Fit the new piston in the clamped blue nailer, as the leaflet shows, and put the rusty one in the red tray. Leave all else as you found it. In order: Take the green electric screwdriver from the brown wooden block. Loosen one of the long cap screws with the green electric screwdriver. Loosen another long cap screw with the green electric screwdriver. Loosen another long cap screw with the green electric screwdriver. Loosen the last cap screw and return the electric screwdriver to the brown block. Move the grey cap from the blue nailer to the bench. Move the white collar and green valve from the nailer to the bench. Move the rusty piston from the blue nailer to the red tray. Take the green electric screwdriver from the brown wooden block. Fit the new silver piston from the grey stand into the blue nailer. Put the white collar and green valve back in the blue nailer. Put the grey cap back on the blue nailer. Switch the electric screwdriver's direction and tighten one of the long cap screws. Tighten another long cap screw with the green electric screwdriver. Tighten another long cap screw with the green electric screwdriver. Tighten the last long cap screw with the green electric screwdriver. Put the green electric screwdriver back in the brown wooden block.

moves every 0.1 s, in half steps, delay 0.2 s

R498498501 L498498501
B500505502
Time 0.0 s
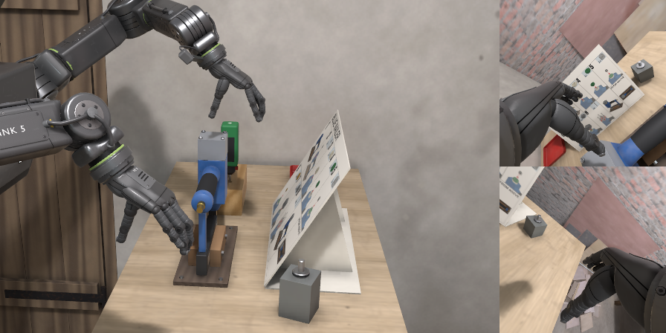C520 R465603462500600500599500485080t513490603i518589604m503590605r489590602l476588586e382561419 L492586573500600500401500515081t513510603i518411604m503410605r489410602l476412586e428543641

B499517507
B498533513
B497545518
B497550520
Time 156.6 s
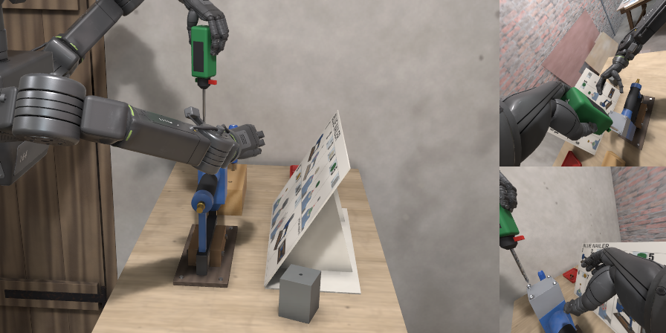C520 R491596563475547585589475539068t513499604i518580605m504580605r490580602l476581589e426558474 L474555595499600496418502557035t515483604i517434606m504435606r489444602l477439592e418533672

L495516504t504462483r501501500
L496516501
L496516501
L498518501
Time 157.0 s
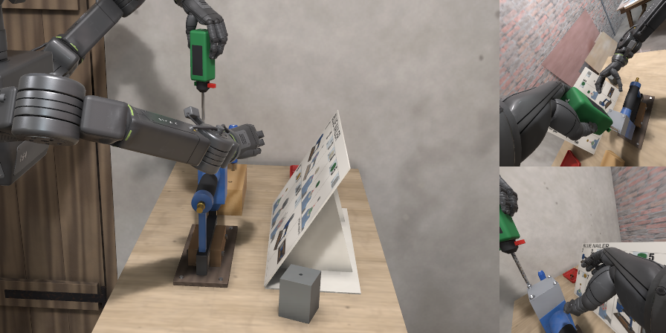C520 R491596563475547585589475539068t513499604i518580605m504580605r490580602l476581589e426558474 L474557595499600495418502557035t516483604i517434606m504435605r490444601l477439592e418534673

L500516500501502502500t502462483m500511497r500498500
L500514500
L500512500
L500512500t501462483r500501500
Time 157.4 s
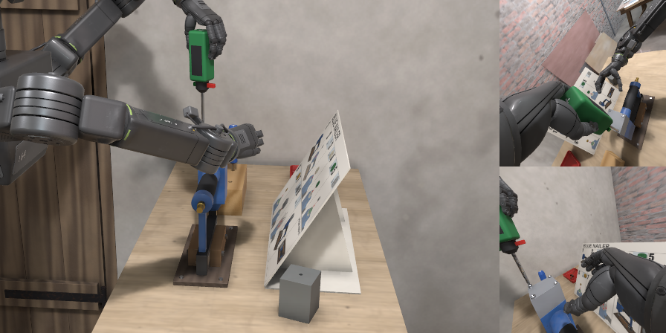C520 R491596563475547585588475539068t513499604i518580605m504580605r490580602l476581589e426558474 L474557595500600495418503558035t517483604i517434605m504435605r490445601l477439592e418534673

hold
hold
hold
L498514501502502499500r500498501
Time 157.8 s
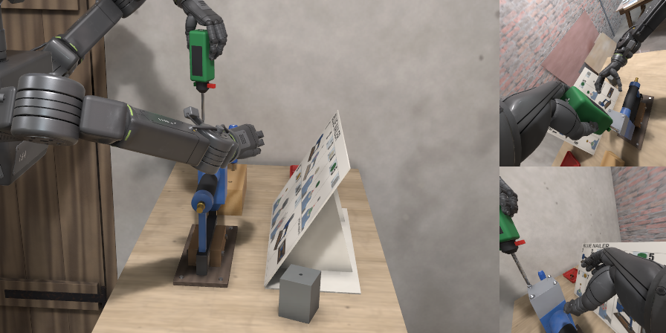C520 R491596563475547585589475539068t513499604i518580605m504580605r490580602l476581589e426558474 L474557595499600495419502558035t517483604i517434605m504436605r489445601l477439592e418534673

hold
L498512501
L500512500
hold
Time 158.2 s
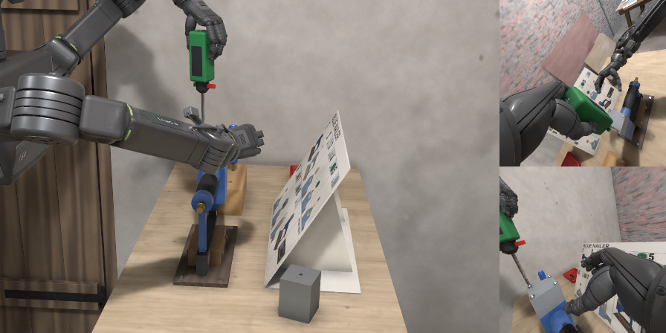C520 R491596562475547585588475539068t513499604i518580605m504580605r490580602l476581589e426558474 L474558595500600495419503559035t517483604i517434605m504435605r489445601l477439592e418534674

L500512500
hold
Lt500462483
hold
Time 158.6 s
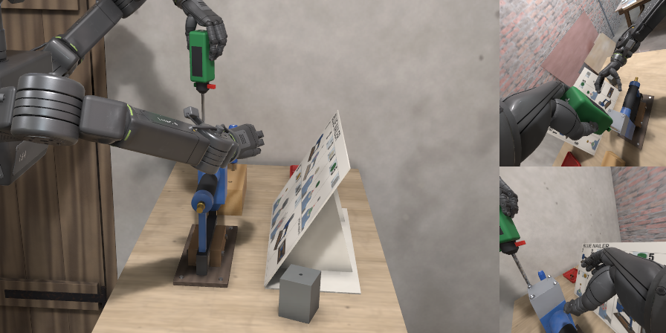C520 R491596562475547585589475539068t513499604i518580605m504580605r490580602l476581589e426558474 L474558595500600495419502559035t517483604i517434605m504435605r489445601l477439592e418534673

L500512500501502502500
hold
L500512500
L498512501m500511498r501500500
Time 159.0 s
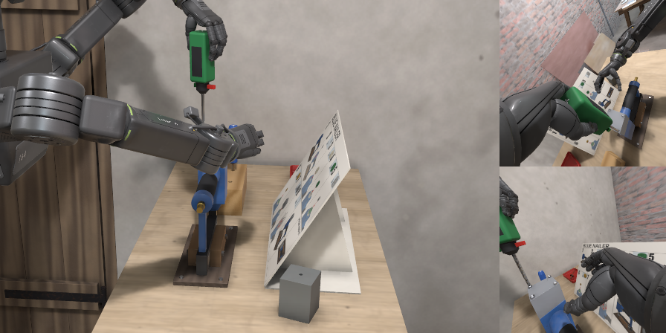C520 R491596563475547585589475539068t513499604i518580605m504580605r490580602l476581589e426558474 L474558595499600495419502559035t516483604i517434605m504435605r489444601l477439592e418535673

L498512501
hold
hold
L498512501r500501500
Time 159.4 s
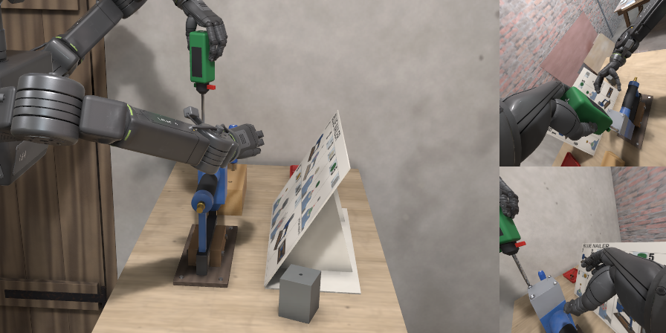C520 R491596563475547585589475539068t513499604i518580605m504580605r490580602l476581589e426558474 L474558595499600495420502559035t516482604i517434605m504435605r490444601l477439592e419535674

L498514501
hold
L500512500
L500510500500502500500
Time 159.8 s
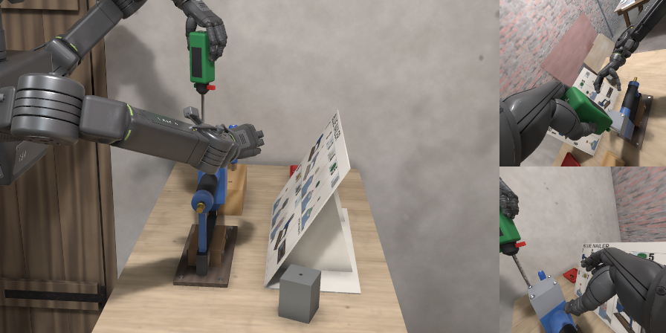C520 R491596562475547585589475539068t513499604i518580605m504580605r490580602l476581589e426558474 L474558595499600495420502559035t516482604i517434605m504435605r489444601l477439592e418535674

L500512500r500498500
hold
L498512499t494462483m501508498r500495501
L498498499500500500500t489462483m501505499r500500501
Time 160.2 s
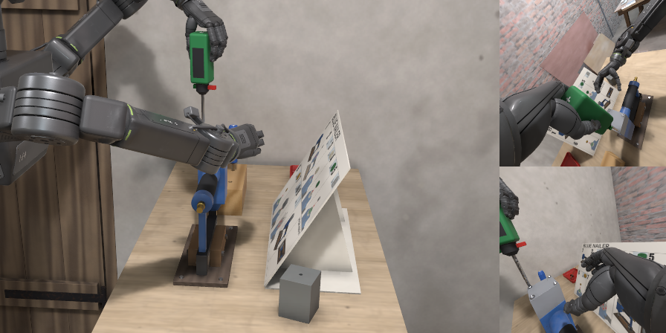C520 R491596563475547585589475539068t513499604i518580605m504580605r490580602l476581589e426558474 L474559595499600495419502559033t526482604i515434605m503439605r489444601l477439592e419535674

Lt486462484r500503500
hold
Lt484462483i503525493r500497500
L498498499
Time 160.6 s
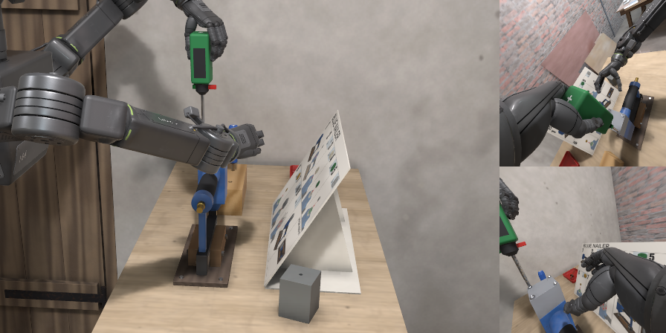C520 R491596563475547585589475539068t513499604i518580605m504580605r490580602l476581589e426558474 L474558595499600494418503558032t527482604i514435605m503439605r489445602l477439592e418535674

Lt483462482
R492492488498502501500 L498496499502496499500r500503499
R486484471492504500500 L496494499502482499500
R476470449485508500500 L496492499502470499500
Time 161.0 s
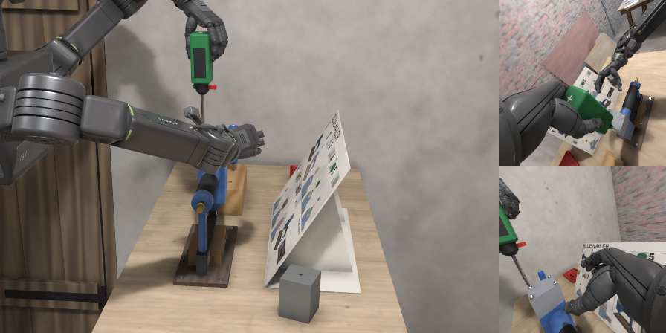C520 R491596562475547585589475539068t513499604i518580605m504580605r490580602l476581589e426557474 L474558595499600494418502556033t526482604i515434605m503439605r489442602l477439592e418535674

R466460430481510499500e438446463 L494492500499464498500
R461452417477510500500e427442460 L494490500499464498500t486462483m502507499r500499501
R457450412475512501500e420440464 L494490500499466498500
R459448412476512502500 L496488501499474498500t489462482i501525493r501501500
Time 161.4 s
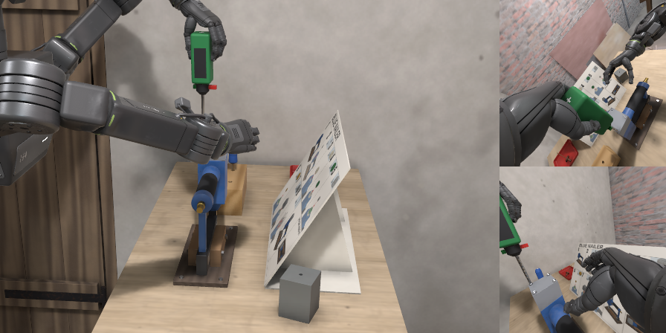C520 R487591553480554582590479537068t513499604i518580605m504580605r490580602l476581589e417550469 L474558595500600495408502540035t519483604i516434605m504437605r489444601l477439592e417531672

R457448412475512501500e415442476 L496484501501484498500
R462454421478510502500e424462473 L496476501499492498500t492462483i501524494
R467462434480508501500e439484473 L497466503m500510497r500505498
R475472455e459496480 L500460516t503461483i499525493m499512495r500505499
